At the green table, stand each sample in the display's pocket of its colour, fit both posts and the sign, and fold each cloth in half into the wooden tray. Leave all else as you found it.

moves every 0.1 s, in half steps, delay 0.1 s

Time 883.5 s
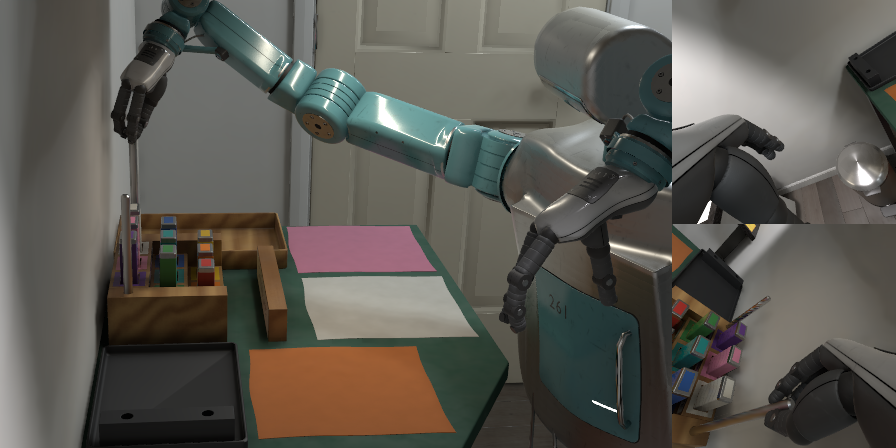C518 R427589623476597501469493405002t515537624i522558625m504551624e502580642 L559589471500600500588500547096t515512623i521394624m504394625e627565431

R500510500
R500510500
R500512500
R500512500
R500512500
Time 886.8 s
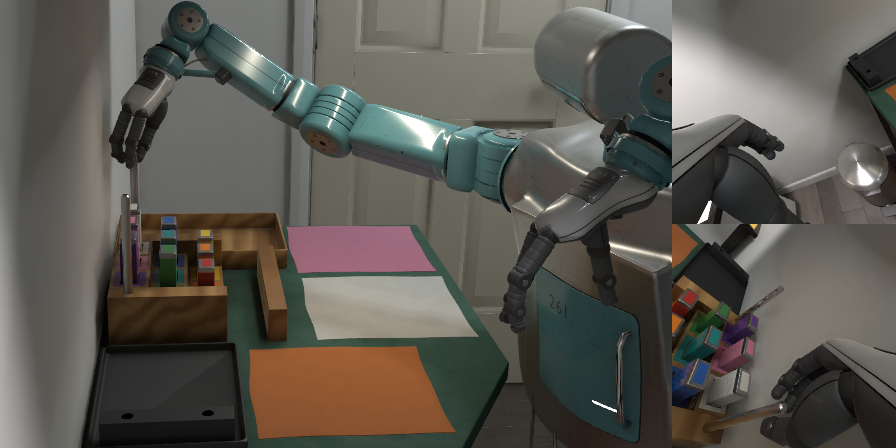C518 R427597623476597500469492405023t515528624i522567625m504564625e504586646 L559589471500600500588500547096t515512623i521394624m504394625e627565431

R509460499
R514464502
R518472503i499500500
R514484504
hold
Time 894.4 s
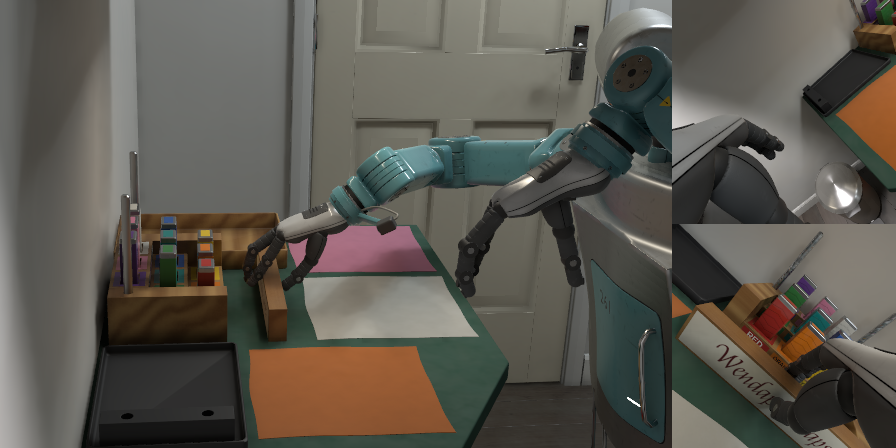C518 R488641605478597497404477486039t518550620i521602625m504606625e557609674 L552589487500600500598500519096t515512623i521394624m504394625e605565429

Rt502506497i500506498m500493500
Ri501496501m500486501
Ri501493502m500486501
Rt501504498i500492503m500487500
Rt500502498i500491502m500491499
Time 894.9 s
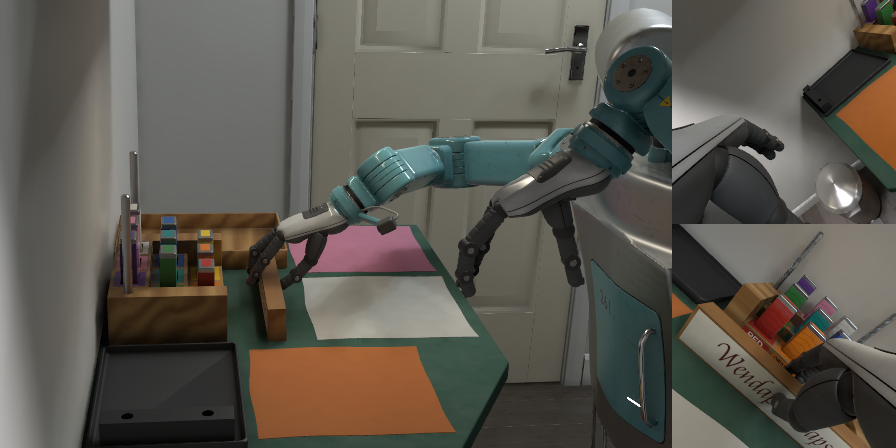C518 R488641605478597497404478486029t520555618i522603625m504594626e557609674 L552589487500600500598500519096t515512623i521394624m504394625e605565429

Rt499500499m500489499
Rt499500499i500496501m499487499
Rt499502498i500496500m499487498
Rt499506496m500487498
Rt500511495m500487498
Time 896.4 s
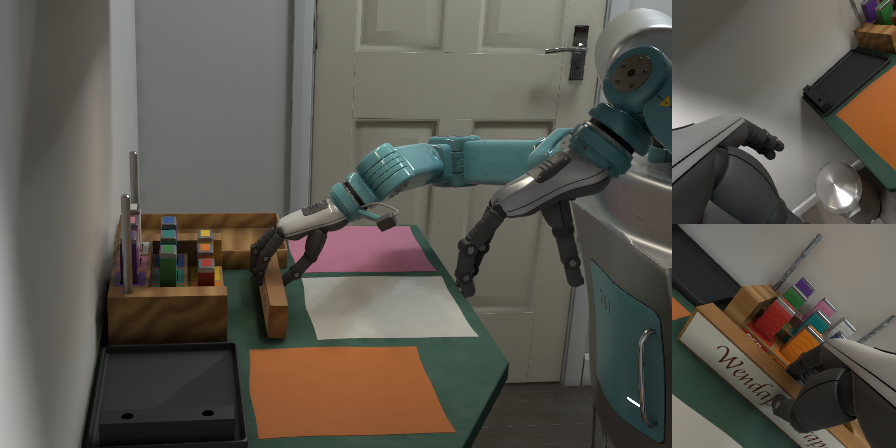C518 R488639605478598497403478486021t518554619i521590626m504590626e557608674 L552589487500600500598500519096t515512623i521394624m504394625e605565429

R500458500
R500454500
R500456500
R500462500
R500468500
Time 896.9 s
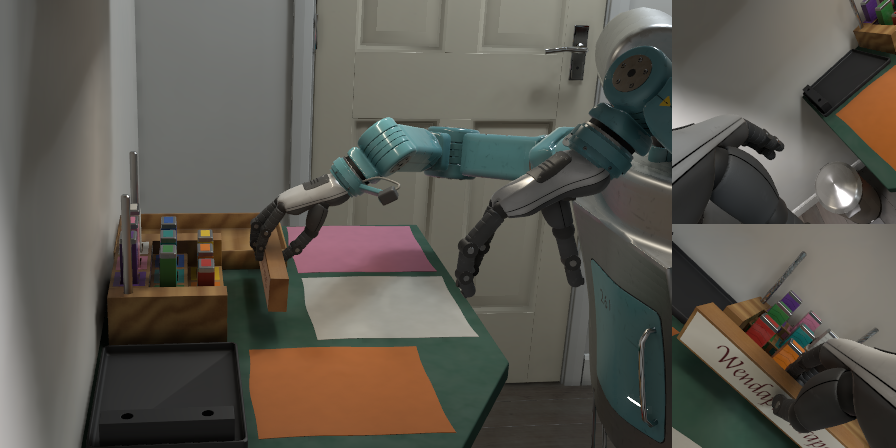C518 R488629605478597497404478486021t518554619i521590626m504590626e555605674 L552589487500600500598500519096t515512623i521394624m504394625e605565429

R500474500
R501486498
R500494500
hold
hold
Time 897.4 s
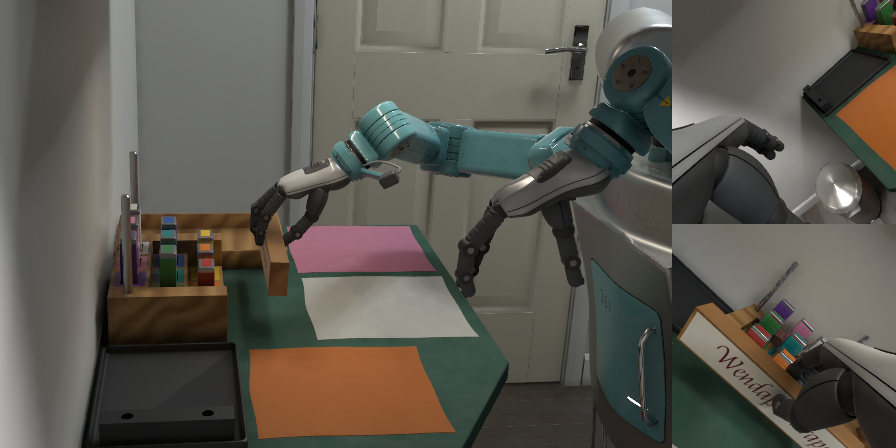C518 R488624605478597497403478486021t518554619i521590626m504590626e554604673 L552589487500600500598500519096t515512623i521394624m504394625e605565429

R496490498
R490478498
R485464496
R480456496501500498500
R474448495
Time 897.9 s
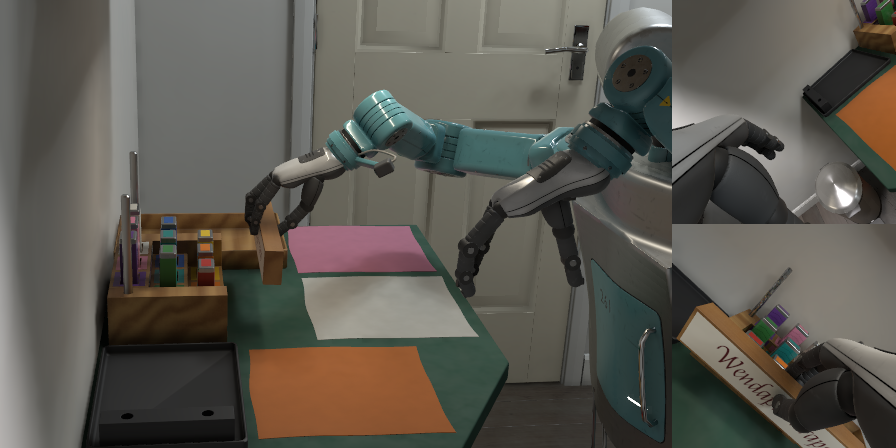C518 R485618604478598497403478486021t518554619i521590626m504590626e552603671 L552589487500600500598500519096t515512623i521394624m504394625e605565429

R472442494501500498500
R472440494
R472440494e472472473
R470442494500498500500
R467444495501498498500
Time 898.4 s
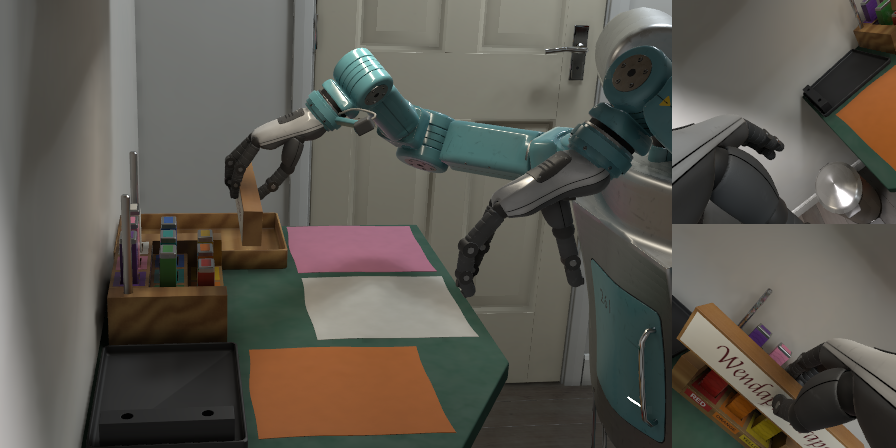C518 R478603603480598497403480486021t518554619i521590626m504590626e544598664 L552589487500600500598500519096t515512623i521394624m504394625e605564429

R464446493
R459448493
R456452492500500500500
R451456492
R447464492
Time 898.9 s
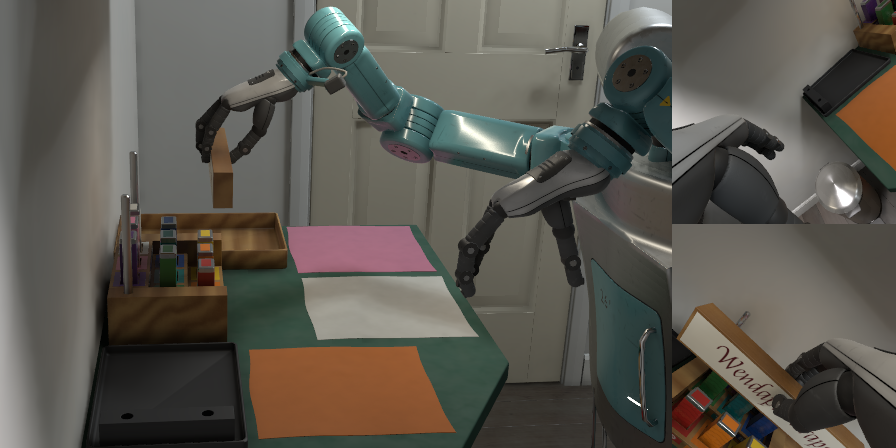C518 R467590601482598497403482485021t518554619i521590626m504590626e536591654 L552589487500600500598500519096t515512623i521394624m504394625e605564429

R443472491
R441478490
R439482491
R436486492
R437492490
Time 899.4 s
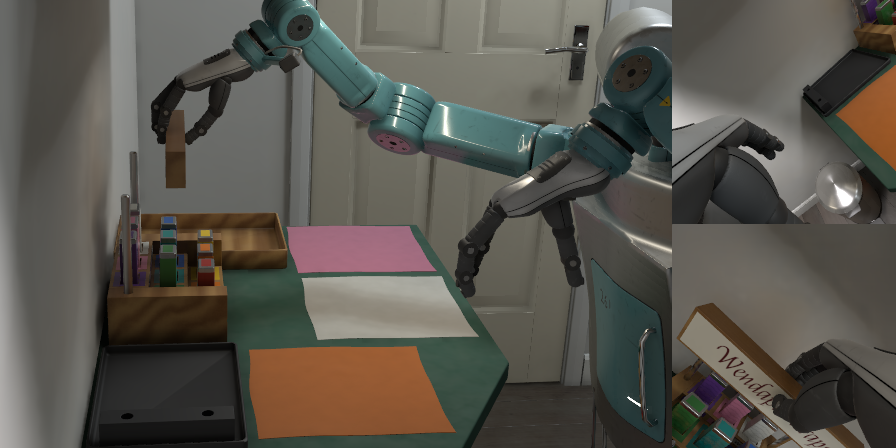C518 R451584599482598497403482485021t518554619i521590626m504590626e531584642 L552589487500600500598500519096t515512623i521394624m504394625e605564429

R445498491
R453502493
R465502496
R477502497
R488502497
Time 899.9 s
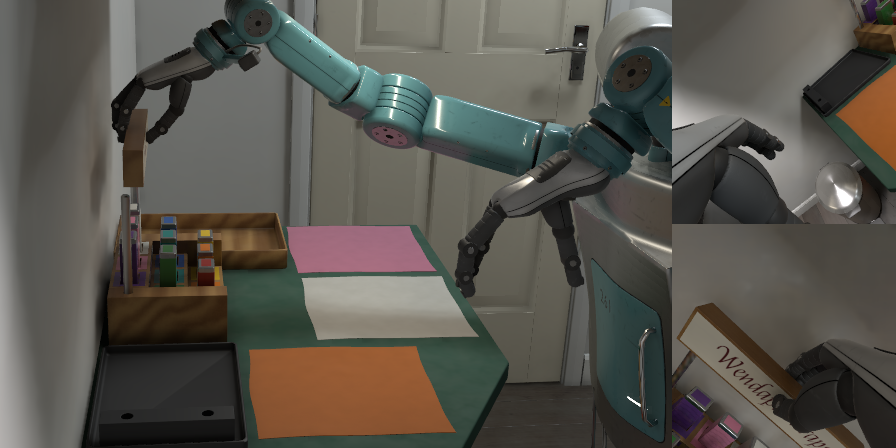C518 R439584597482598497403482485021t518554619i521590626m504590626e528578629 L552589487500600500598500519096t515512623i521394624m504394625e605564429

hold
R500498500
R502498501500500500500
hold
R496502498
R494506498501500498500
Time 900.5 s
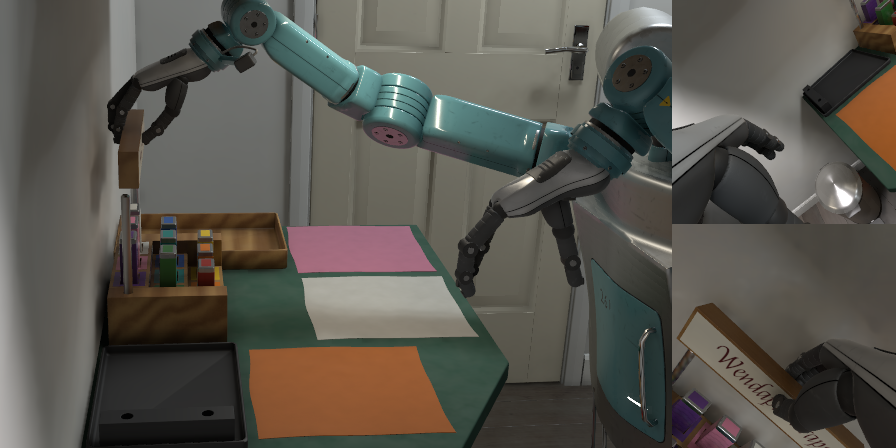C518 R438584597482598497403482485021t518554619i521590626m504590626e528578627 L552589487500600500598500519096t515512623i521394624m504394625e605564429

R494508498
R496506498
R500506500
R500506500
R500506500
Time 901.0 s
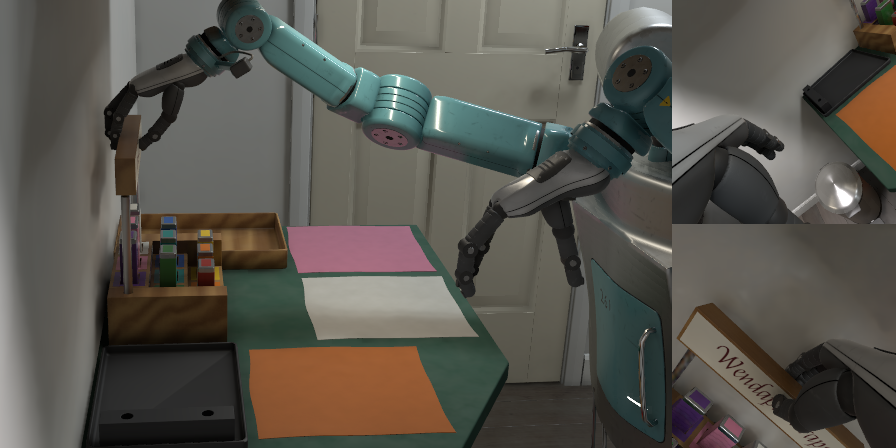C518 R437586597483599498403483485021t518554619i521590626m504590626e527578626 L552589487500600500598500519096t515512623i521394624m504394625e605565429

R500506500
R500506500
R500506500
R500506500
R502508501
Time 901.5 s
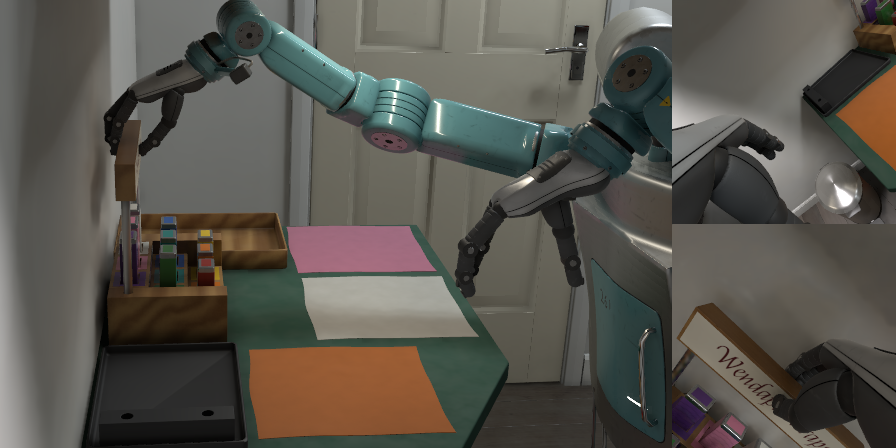C518 R437588597483599498403483485021t518554619i521590626m504590626e527579627 L552589487500600500598500519096t515512623i521394624m504394625e605565429

R502508501
R500508500
R500508500
R500508500
R500508500
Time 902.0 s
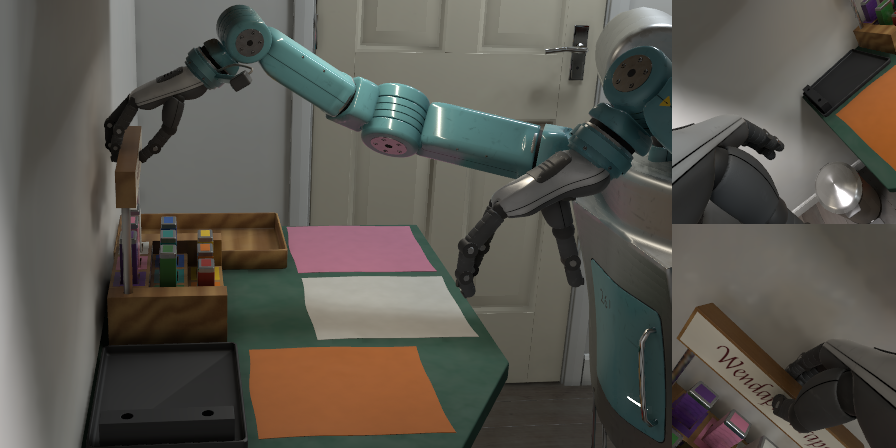C518 R437591597483599498403483485021t518554619i521590626m504590626e527581628 L552589487500600500598500519096t515512623i521394624m504394625e605565429

R500508500
R500508500
R500508500e502502510
R502508501
R502506501
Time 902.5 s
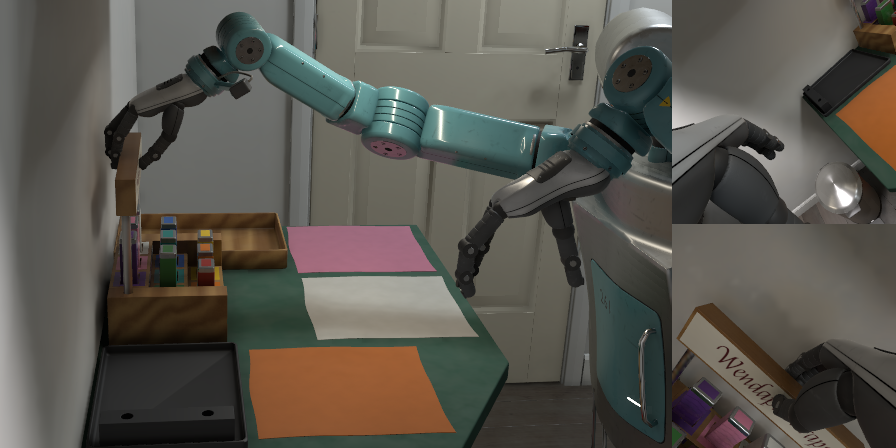C518 R437593597483598498403483485021t518554619i521590626m504590626e527583629 L552589487500600500598500519096t515512623i521394624m504394625e605565429

R500510500
R498514499
R500516500
R499498502
R497498501501500498500
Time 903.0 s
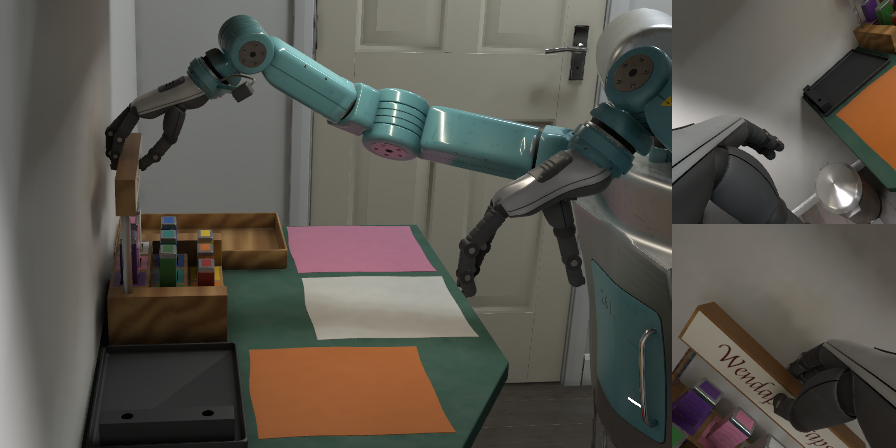C518 R437594597482598498403481485021t517556618i521592626m504591626e527584631 L552589487500600500598500519096t515512623i521394624m504394625e605565429

R498500499
hold
hold
hold
Rt494480507i500504500m500502500
Rt493474508m500504500
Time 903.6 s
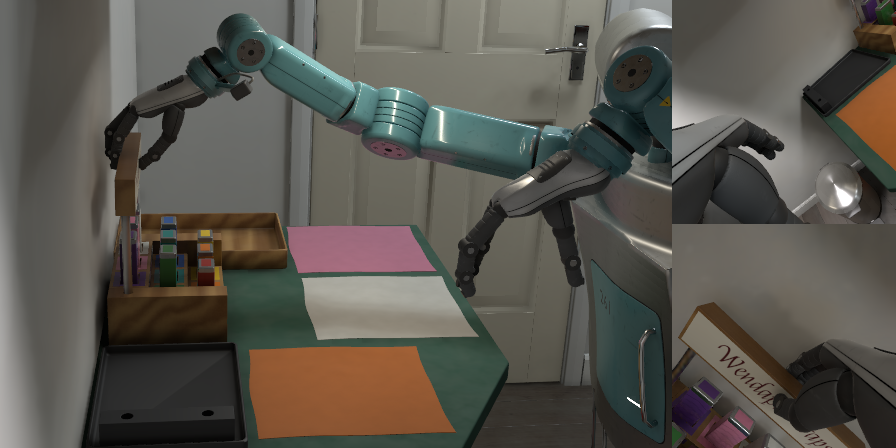C518 R437594597482598498403482485021t517555618i521592626m504591626e527583630 L552589487500600500598500519096t515512623i521394624m504394625e605565429

Rt494474507i500505500m500505500
Rt496480503i500502500m500501500
Rt500498501
Rt501507499
Rt502511498i500499499
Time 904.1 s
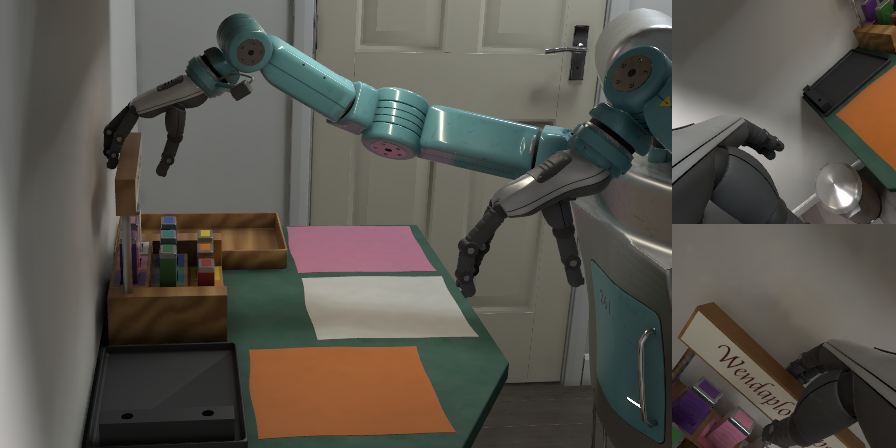C518 R437594597482598498403482485054t510526627i521596626m504594626e527583630 L552589487500600500598500519096t515512623i521394624m504394625e605565429

Rt501506498i500500499
Rt501504498m500500499
Rt501502499
hold
Rt501501500
hold
R500498500t500501500
R500492500
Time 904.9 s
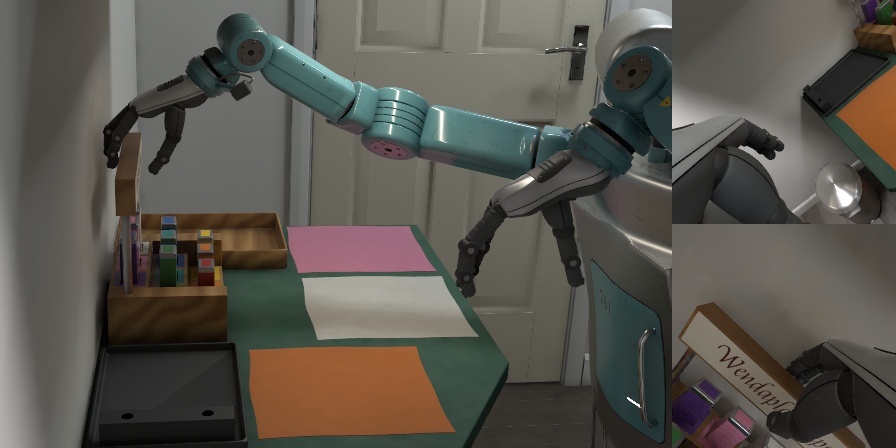C518 R437594597482598498403482485042t513538624i521596625m504593625e527583630 L552589487500600500598500519096t515512623i521394624m504394625e605565429

R500486500
R500482500
R500478500
R500474500
R503476503
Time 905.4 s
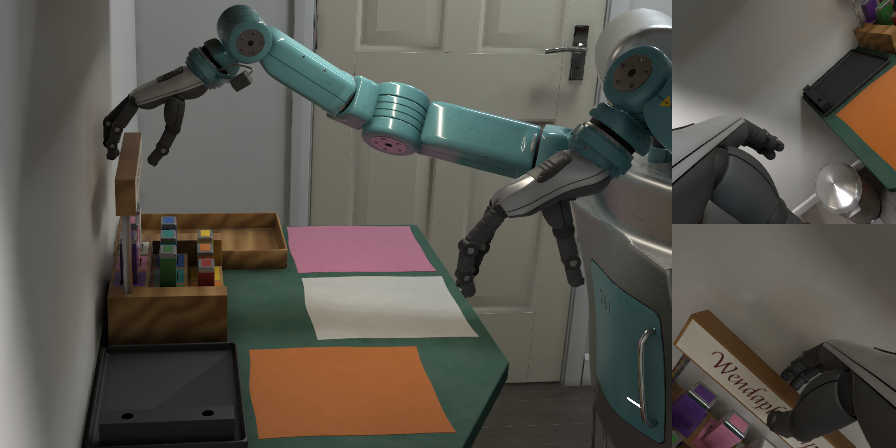C518 R437590597482598498403482485041t513539624i521596625m504593625e527581629 L552589487500600500598500519096t515512623i521394624m504394625e605565429

R504478511
R502480520500504500500
R500478530501508503500
R498482540499514506500
R492490549499518508500
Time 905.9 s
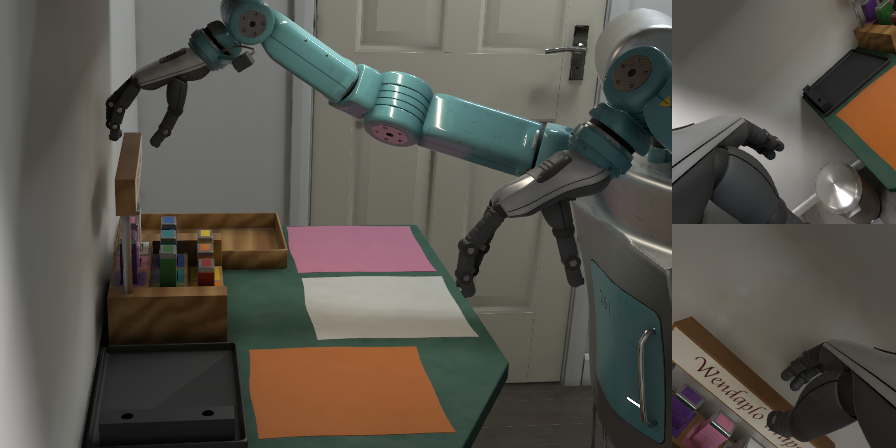C518 R438584601482598498403482487041t513539624i521596625m504593625e528577629 L552589487500600500598500519096t515512623i521394624m504394625e605565429

R489496552501518509500
R489494552501520509500
R490494553501520509500
R491494551501520509500
R491496546501518509500
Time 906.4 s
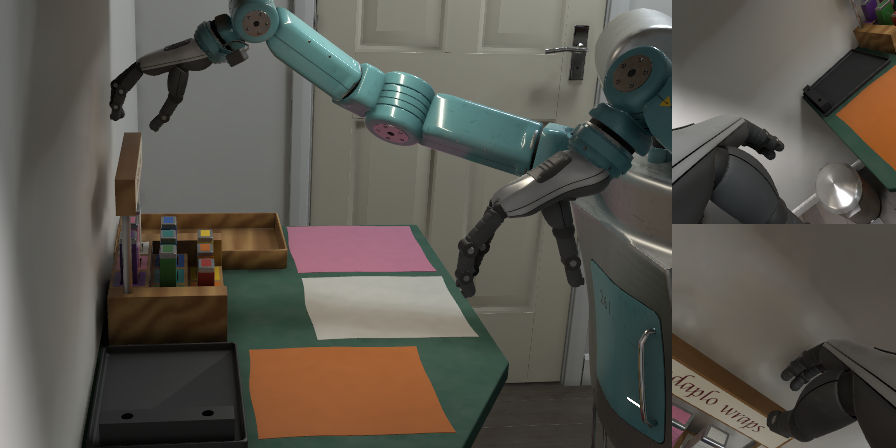C518 R435581614474597502404474504041t513539624i521596625m504593625e529578635 L552589487500600500598500519096t515512623i521394624m504394625e605565429

R490496537501514509500
R493496525499510506500
R497498518499508502500
R498500510
hold
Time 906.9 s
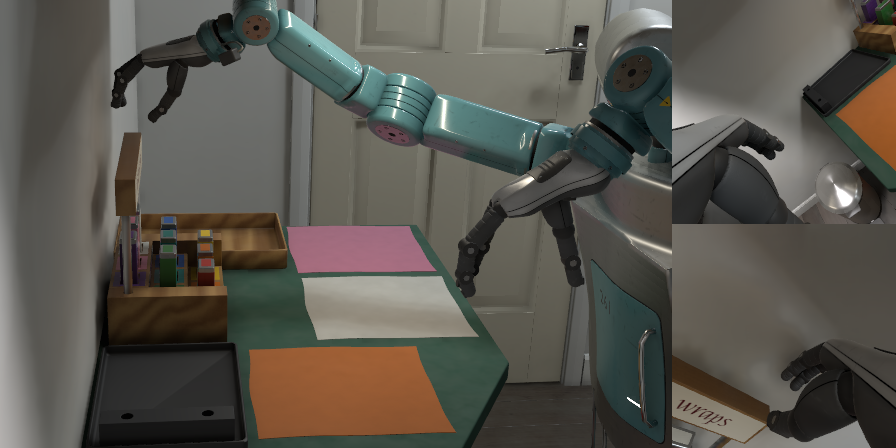C518 R433580623469595505407468516041t513539624i521596625m504593625e530579638 L552589487500600500598500519096t515512623i521394624m504394625e605565429

hold
hold
Rt504501500i500503500
Rt527512497i501511497m500510501
Rt545527485i503530487m500530497
Rt545541470i505539477m500544489
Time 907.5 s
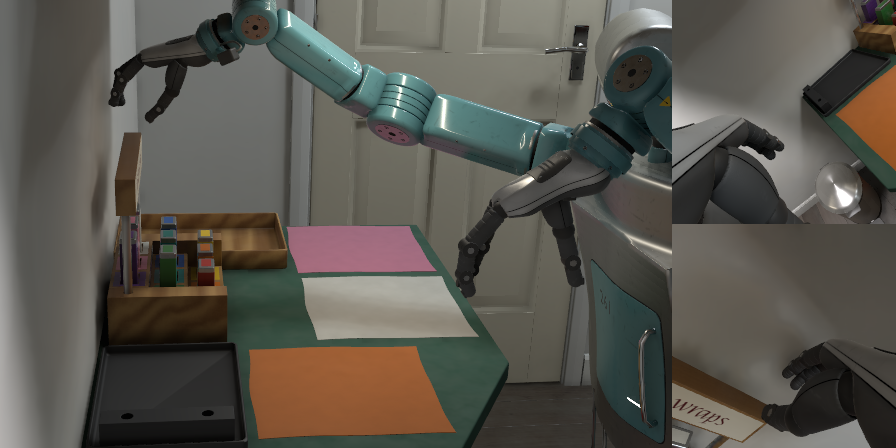C518 R433580624469595505407468516043t529544624i522603624m504599626e530579638 L552589487500600500598500519096t515512623i521394624m504394625e605565429

Rt523548459m501546478
R496498500501500503500t500541463
Rt493525476i504522484m501530478
Rt495510491i502510494m501525482
Rt499494504i497495504m500501499
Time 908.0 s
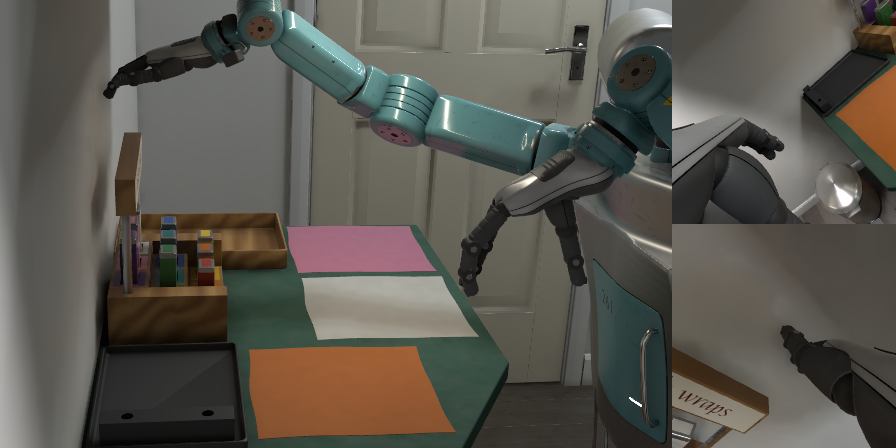C518 R435581624470595506406469517008t560601575i523621615m504626622e530580639 L553589487500600500598500519096t515512623i521394624m504394625e605565429

Rt494478513i493465513m500452500
Rt482464513i494436509m502422470
Rt469455502i498438504m503429452
Rt472463494i501459497m502466454
Rt481478494i501486497m501493478
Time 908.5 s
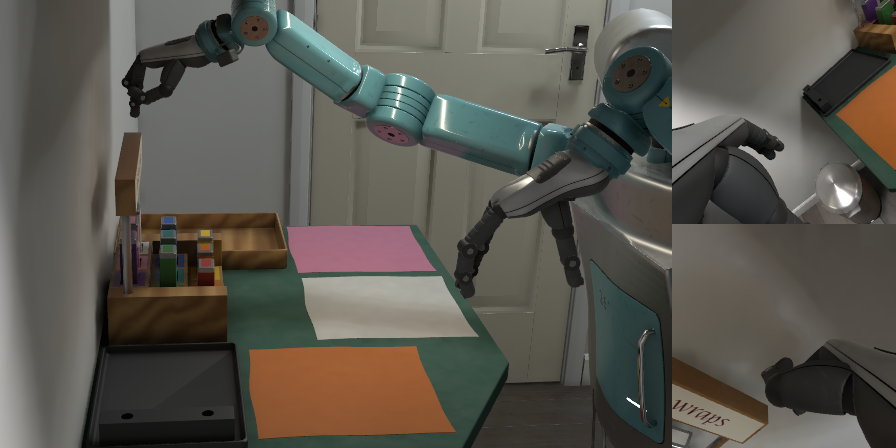C518 R433580624469595506407468516000t536562587i517558627m505546588e530579638 L552589487500600500598500519096t515512623i521394624m504394625e605565429

Rt490489496i500496499m501499493
Rt496497497i500496499
R500500500t498498499i500496499
R496502498t499499499i500498499
R490506498t499499499
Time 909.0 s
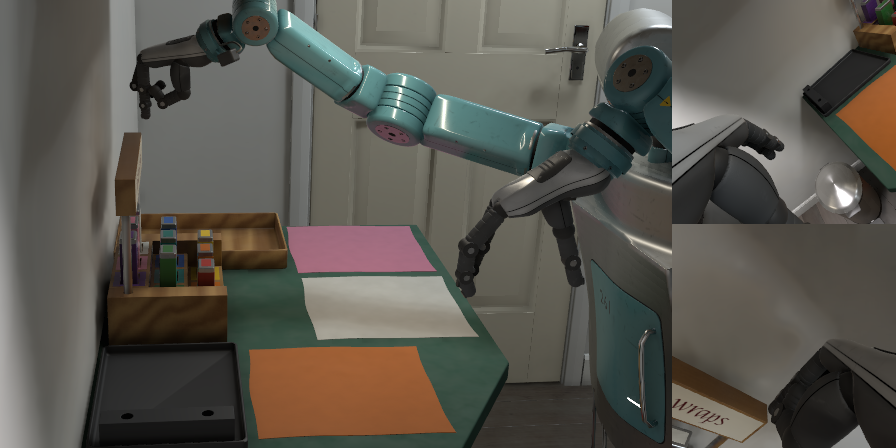C518 R433581624469595506407468516000t522545581i517548625m506544575e530579638 L552589487500600500598500519096t515512623i521394624m504394625e605565429

R486508496
R486512496
R486514496
R488516497i500502501
R492516499
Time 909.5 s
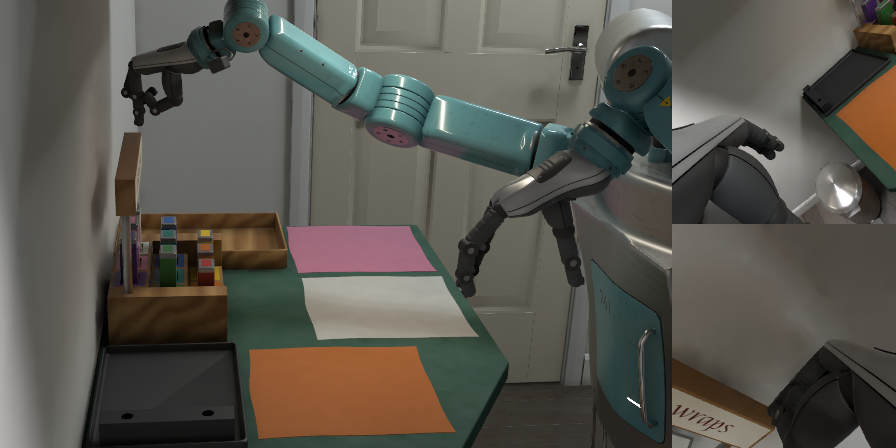C518 R429583623469595506407468516000t521544581i518545624m506544575e529579635 L552589487500600500598500519096t515512623i521394624m504394625e605565429

R496514498
R500510500
R500506500
hold
hold
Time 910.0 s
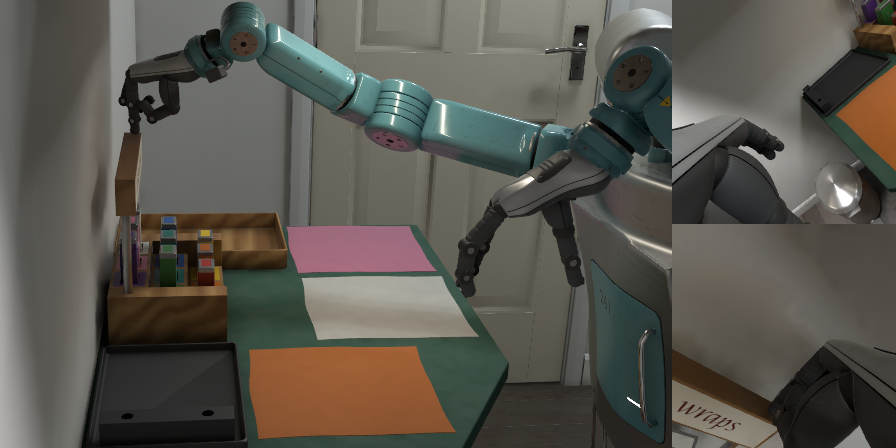C518 R428586623469595506407468516000t521544580i518547624m506544575e529581635 L552589487500600500598500519096t515512623i521394624m504394625e605565429

hold
R500502500
R500508500
R499514502
R499516502
R500520500
R499526502
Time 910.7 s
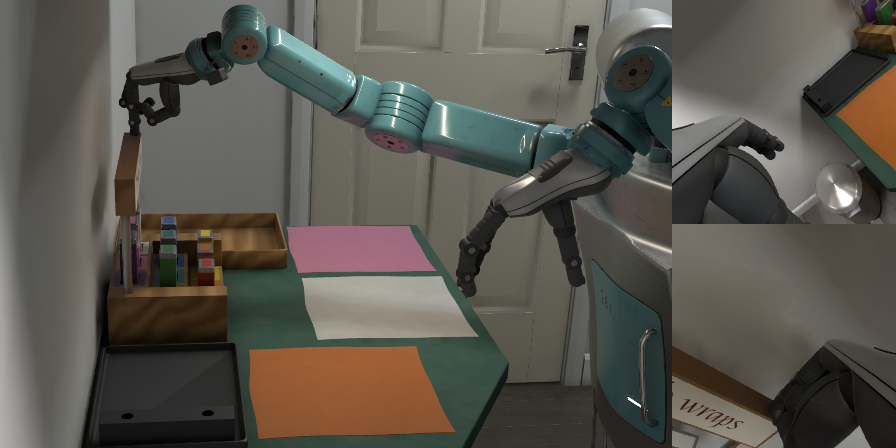C518 R429587623468594506407467516000t521544580i517548625m506544575e529582636 L552589487500600500598500519096t515512623i521394624m504394625e605565429

R497530503i500499500
R497532503
R495534502i500497499
R496536505
hold
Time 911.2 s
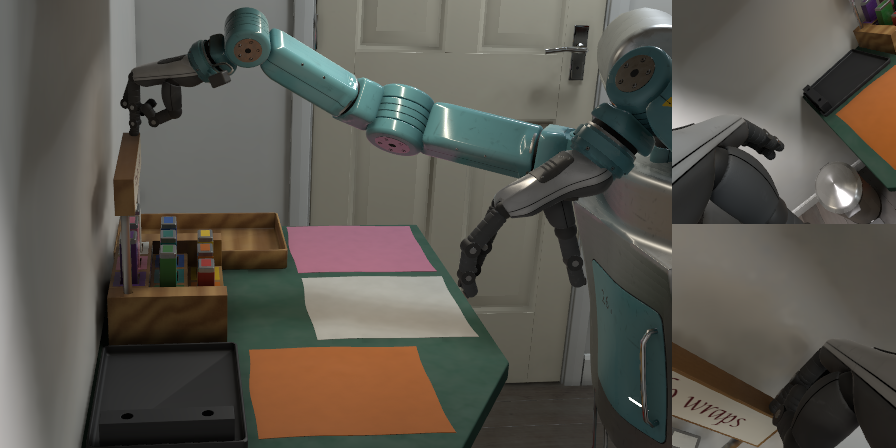C518 R429587622466594505408466516000t521544580i517551625m506544575e529584637 L553589487500600500598500519096t515512623i521394624m504394625e605565429

R496538505i500496499
R494538504
R494540504i500495498
Ri501493498
hold
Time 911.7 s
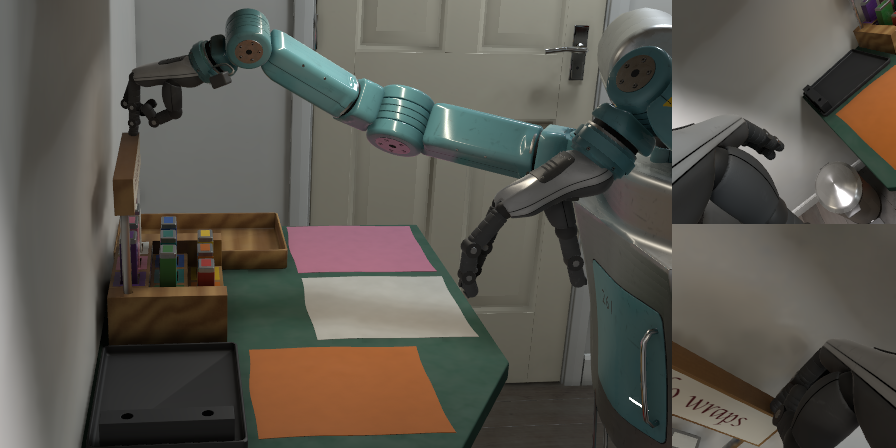C518 R429587622465594505408465516000t521544580i516553626m506544575e529584638 L553589487500600500598500519096t515512623i521394624m504394625e605565429

Ri502490497
hold
Ri501490497
Ri501491497
Ri501491497
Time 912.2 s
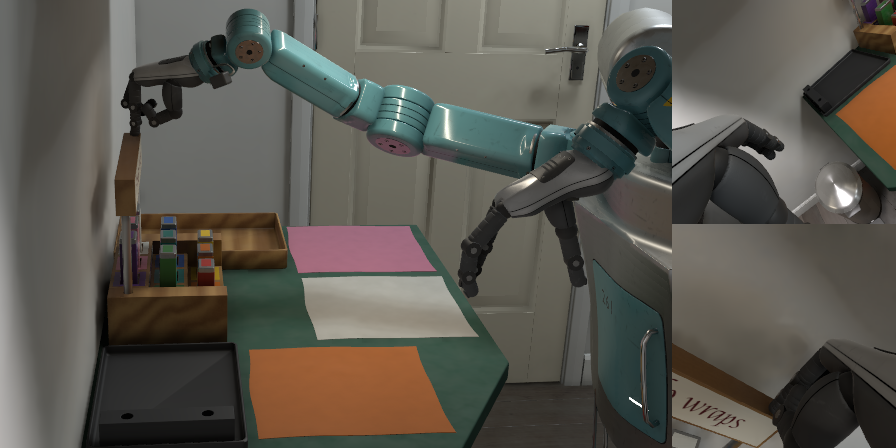C518 R429587622465594505408465516000t521544580i517549625m506544575e529584638 L553589487500600500598500519096t515512623i521394624m504394625e605565429

hold
Ri501492497
R494536504
R497526503
R498510499i501493497
R502490494
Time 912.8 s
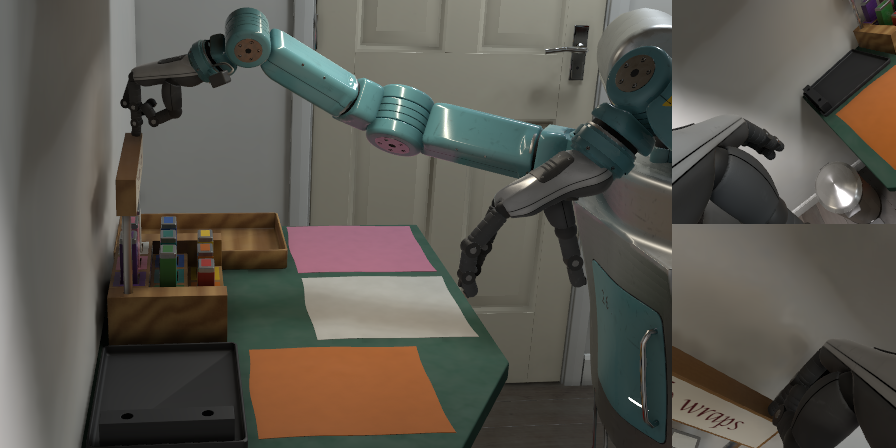C518 R429587622466594505408466516000t521544580i517547624m506544575e529584637 L552589487500600500598500519096t515512623i521394624m504394625e605565429

R508480477500498496500
R509478454500494500500i500499499
R511490439500494500500i499503502
R509498434500494500500i499504502
R509500434500494500500i499504502
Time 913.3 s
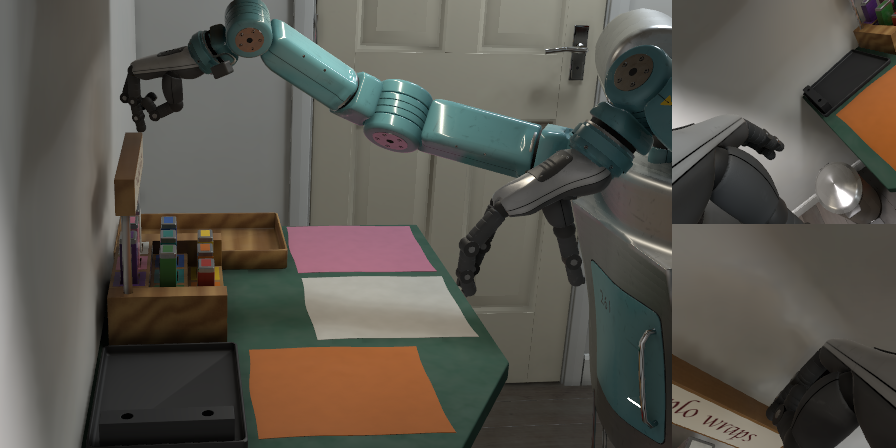C518 R431583614468595505406468514000t521544580i518542622m506544575e528581633 L552589487500600500598500519096t515512623i521394624m504394625e605565429

R511500435500494500500i499504502
R510500437500494500500
R508502436500492500500
R508502436501494498500
R509500434501494498500e500490470
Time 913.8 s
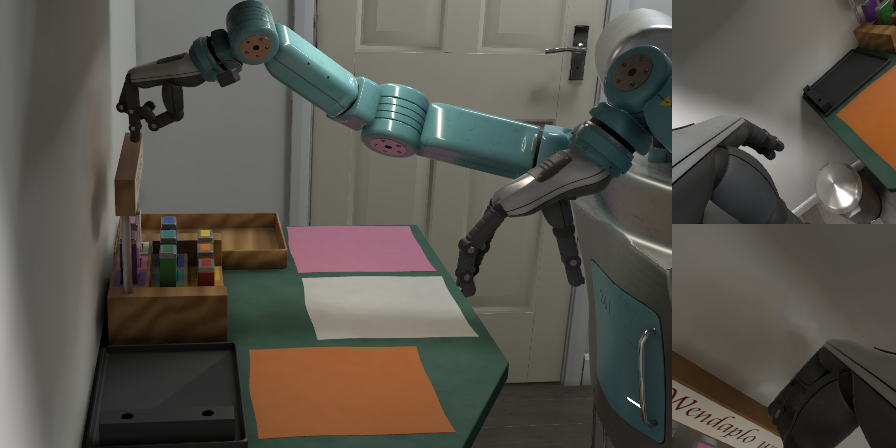C518 R433583597468595503406467508000t521544580i517547624m506544575e527581626 L552589487500600500598500519096t515512623i521394624m504394625e605565429

R511498435500494500500
R510498437500494500500
R508500436500492500500
R509502434500492500500
R507510442
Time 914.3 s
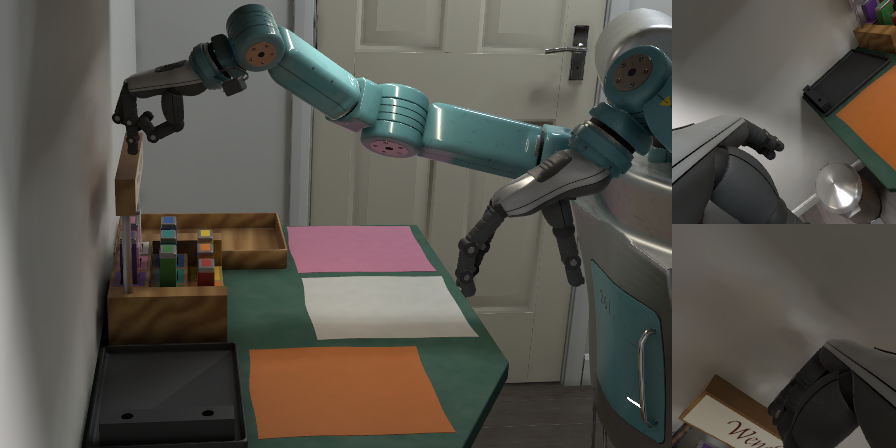C518 R436583579468595501405468502000t521544580i517547624m506544575e526579617 L552589487500600500598500519096t515512623i521394624m504394625e605565429

R504520456500498500500
R499528471500498500500
R496524483
R497516492
hold
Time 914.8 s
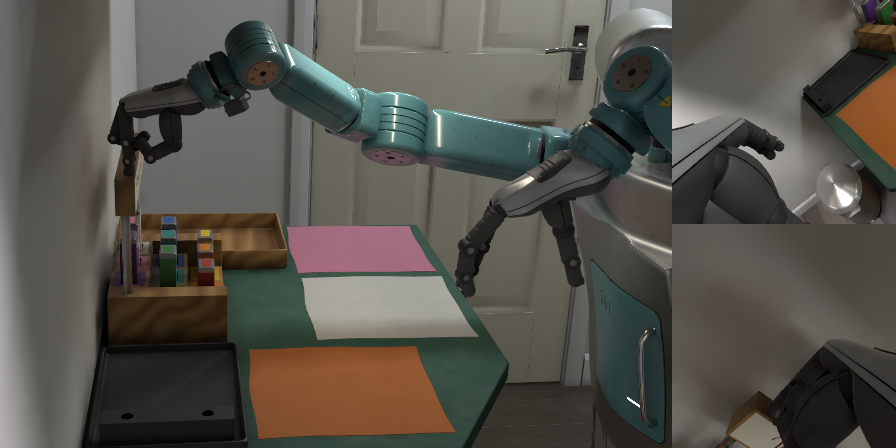C518 R437587569468595501405468500000t521544580i517547624m506544575e526581611 L552589487500600500598500519096t515512623i521394624m504394625e605565429

hold
Ri500502501
hold
R497516501
R497520501i500499500
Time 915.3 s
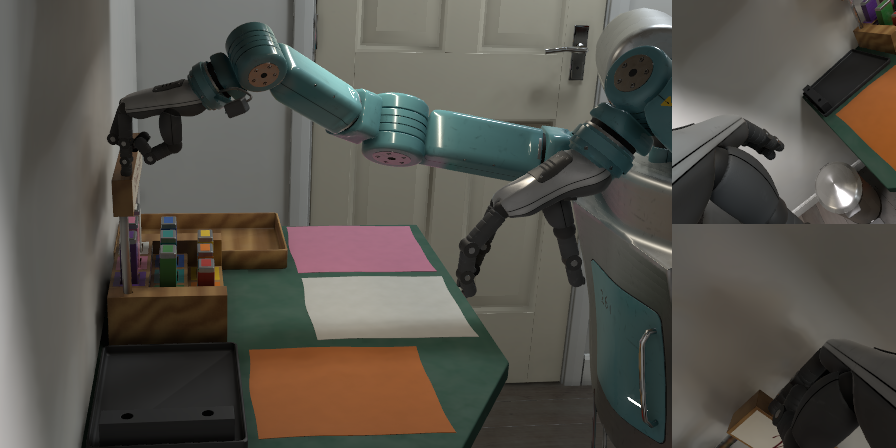C518 R437587568467594500406467500000t521544580i517550625m506544575e526581611 L552589487500600500598500519096t515512623i521394624m504394625e605565429

R497526501
R497530503i500497499
R497532503
R495534502
R494536504i501496499
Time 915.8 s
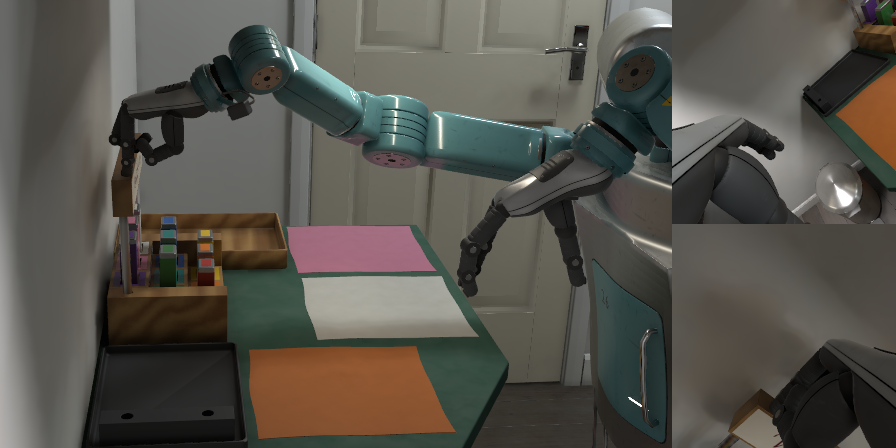C518 R437587568466594500406466500000t521544580i517551625m506544575e526582612 L553589487500600500598500519096t515512623i521394624m504394625e605565429

hold
R494538504i501495498
Ri501494498
Ri501493498
R492540503i501491497
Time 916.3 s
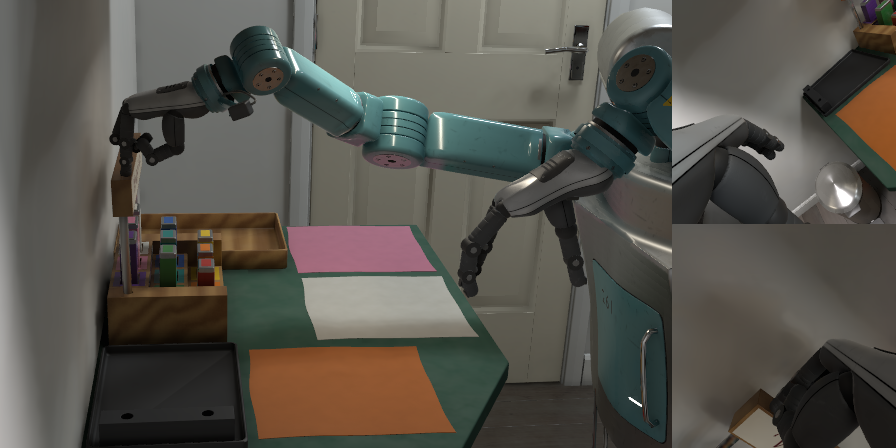C518 R437587568465594499406465500000t521544580i517552626m506544575e526583613 L553589487500600500598500519096t515512623i521394624m504394625e605565429

Ri501493498
Ri501492497
hold
Ri501492497
hold
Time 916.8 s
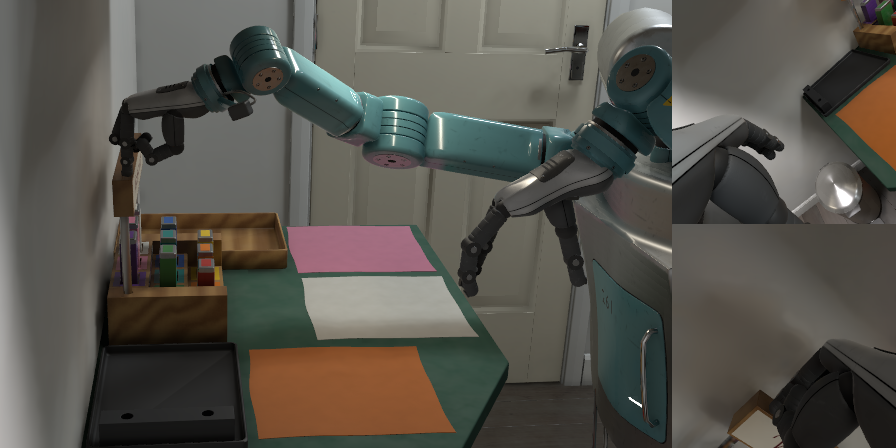C518 R437587568465594499406465500000t521544580i517550625m506544575e526583612 L553589487500600500598500519096t515512623i521394624m504394625e605565429

hold
R495530502i501492497 L494504504500504500500t500495501i500505501m500506500
R495518502i502491497 L492506509500508500500t500489501i500511501m500511500
R493502501i502491497 L489508515500514500500t500489501i500512501m500512500
R497490501i501494498 L490510518500516500500t500488500i500512500m500512500
R508482501i500495498 L489512519500520500500t500488500i500511500m500512500
